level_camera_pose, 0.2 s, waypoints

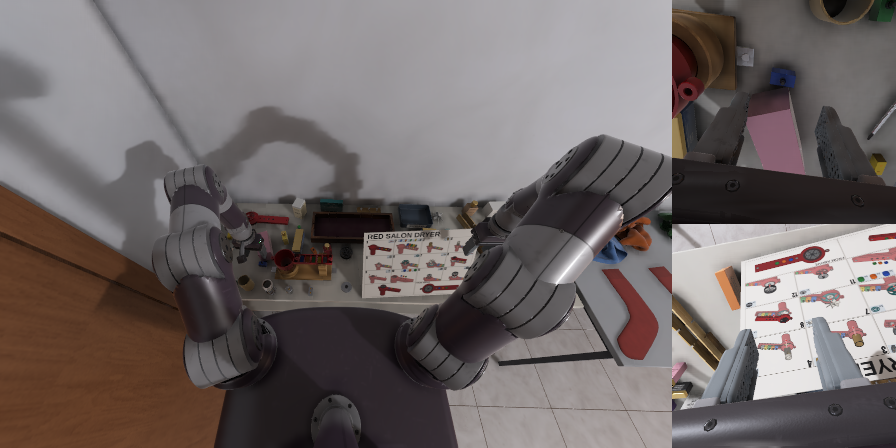R 435 632 326, 0 100 0, -100 0 0, 50. L -322 825 412, -1 100 0, -100 -1 9, 61. Base. Head 0 56. Camera 1701, 0 83 56, 100 0 0
R609658332500600500400500500050 L420706353499600500400499509061 B500500500 E500500

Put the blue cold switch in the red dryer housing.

hold
